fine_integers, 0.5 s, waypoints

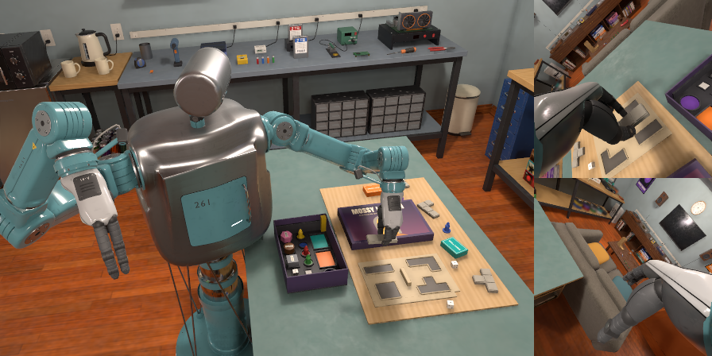R 489 -287 474, 0 0 -100, 100 0 0, 96, tips 15 -12 123, 21 106 124, 4 106 125. L 420 375 146, -19 -1 -98, -92 36 17, 11, tips 15 -29 124, 15 -65 125, 7 -45 63. Base. Camera 1099 -266 958, -76 34 -56, 44 89 -6
48920,-28687,47408,-22193,-22220,-4,9600,1501,-1202,12307,2122,10563,12425,404,10632,12533,42040,37468,14625,16874,-24571,-1500,1055,1516,-2937,12389,1543,-6524,12475,681,-4460,6280,0,0,0

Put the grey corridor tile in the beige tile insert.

48907,-28678,47418,-22192,-22225,-7,9600,1500,-1198,12309,2123,10560,12426,403,10630,12534,42059,37489,7701,16919,-24619,-1573,0,1634,-4034,12088,1680,-5426,12170,681,-4462,6271,-10,2,0
